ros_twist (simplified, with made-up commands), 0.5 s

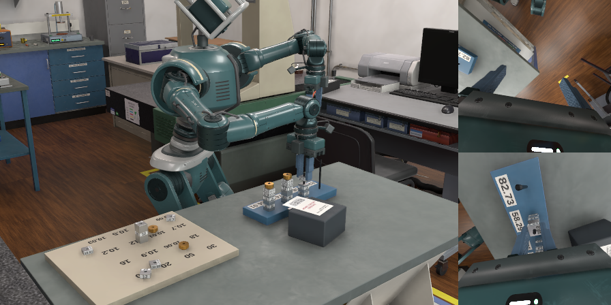R 459 -198 94, 0 0 -100, 91 -41 0, 24. L 381 169 210, 0 0 -100, 0 100 0, 110. Base. Camera 879 -1665 678, -39 86 -32, 91 41 -1

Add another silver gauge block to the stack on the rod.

right_twist: {linear: {x: 0.000, y: 0.000, z: -0.028}, angular: {x: 0.00, y: 0.00, z: 0.00}}
right_gripper: {position: 0.019}
left_twist: {linear: {x: 0.000, y: 0.000, z: 0.000}, angular: {x: 0.00, y: 0.00, z: 0.00}}
left_gripper: {position: 0.110}
cmd_vel: {linear: {x: 0.000, y: 0.000}, angular: {z: 0.000}}
